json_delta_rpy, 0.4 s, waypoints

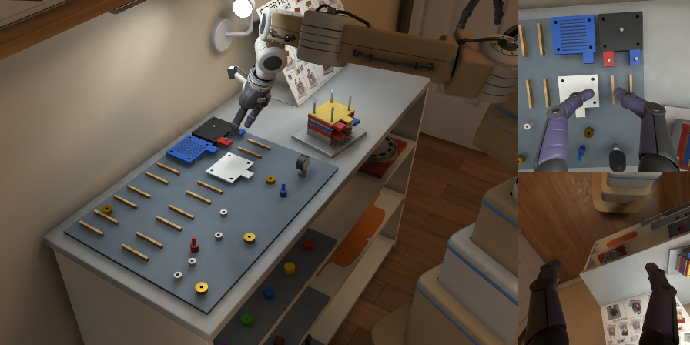R 387 -133 267, 0 0 -100, 0 100 0, 126, tips 0 -74 146, 0 74 147. L 506 511 103, 31 14 -94, 41 -91 0, 29, tips 0 23 146, 0 -22 147. Base. Camera -502 1074 871, 67 -41 -62, -52 -86 0

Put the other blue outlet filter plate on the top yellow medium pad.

{"right": {"position": {"x": 0.1, "y": 0.0, "z": 0.5}, "rotation": {"roll": 0.1, "pitch": 0.1, "yaw": 0.0}}, "left": {"position": {"x": 48.2, "y": 58.4, "z": -11.6}, "rotation": {"roll": 0.2, "pitch": -0.2, "yaw": 1.2}, "thumb": {"thumb_x": 0.0, "thumb_y": -0.2, "thumb_z": -0.4}, "index": {"index_x": 0.0, "index_y": 0.3, "index_z": -0.4}}}
